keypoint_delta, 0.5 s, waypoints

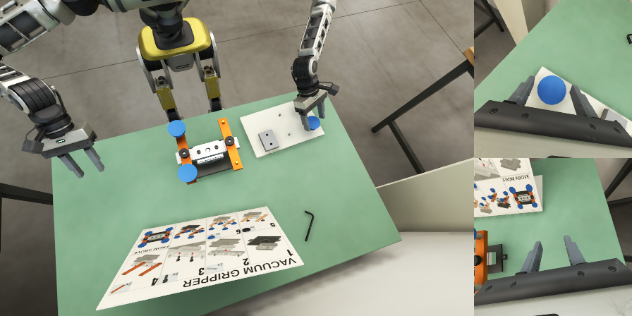R -378 575 160, 19 82 -54, -94 0 -34, 43. L 311 697 386, 40 80 -46, -76 0 -66, 71. Base. Camera 762, 3 94 33, 100 -4 0

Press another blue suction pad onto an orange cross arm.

R500500500 L500514501 B500500500
